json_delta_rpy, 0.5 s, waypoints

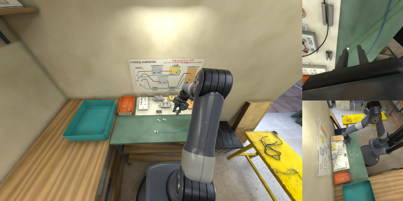R 516 -41 99, -16 23 -96, -84 -54 1, 28. Base. Head 0 45. Camera 23 153 728, 71 0 -71, 0 -100 0

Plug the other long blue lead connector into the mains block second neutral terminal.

{"arm": {"position": {"x": -63.5, "y": 80.1, "z": -10.5}, "rotation": {"roll": 18.6, "pitch": 11.5, "yaw": -21.4}}, "base": {"forward": 0.0, "left": 0.1, "turn_left": 0.0}, "head": {"pan": -0.2, "tilt": 0.0}}
